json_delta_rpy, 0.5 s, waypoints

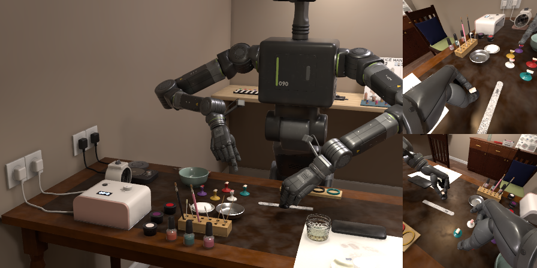R 393 -131 115, -8 45 -89, 98 17 0, 58, tips 15 -3 124, 15 96 126, 6 44 74, -10 40 66, -21 39 59. L 499 57 45, -26 -37 -89, -82 57 0, 1, tips 15 -32 125, 17 -51 125, 7 -44 67, -10 -41 59, -21 -40 54. Base. Camera 1889 291 662, -90 -33 -28, -35 94 0

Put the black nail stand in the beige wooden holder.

{"right": {"position": {"x": -0.2, "y": 0.0, "z": 0.1}, "grip": 0.26, "thumb": {"thumb_x": 0.1, "thumb_y": 25.0, "thumb_z": 0.1}, "index": {"index_x": 0.1, "index_y": -18.3, "index_z": -1.0}, "middle": {"middle_x": 0.0, "middle_y": 0.1, "middle_z": -0.4}, "ring": {"ring_x": -0.1, "ring_y": 0.0, "ring_z": 0.0}, "little": {"little_x": 0.3, "little_y": 0.0, "little_z": 0.0}}, "left": {"position": {"x": -81.9, "y": 33.4, "z": 33.2}, "rotation": {"roll": -0.1, "pitch": -0.1, "yaw": 0.0}, "grip": 0.00, "thumb": {"thumb_x": 2.1, "thumb_y": -13.3, "thumb_z": -4.3}, "index": {"index_x": 1.0, "index_y": 3.8, "index_z": -1.9}, "middle": {"middle_x": 0.0, "middle_y": -1.0, "middle_z": -2.0}, "ring": {"ring_x": -1.0, "ring_y": -1.0, "ring_z": -2.0}, "little": {"little_x": 0.0, "little_y": -1.0, "little_z": -1.0}}, "base": {"forward": 0.0, "left": 0.6, "turn_left": 0.0}}
